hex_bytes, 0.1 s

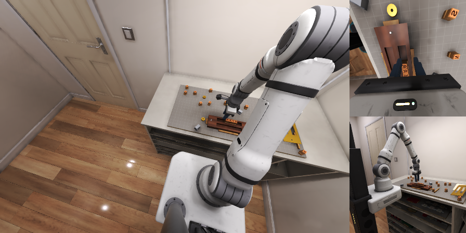R 330 644 418, 0 100 0, 28 0 96, 32. Base. Camera 1574, 0 84 54, 100 0 0

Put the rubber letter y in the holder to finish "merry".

92989E8028037FF85BB5E800800800
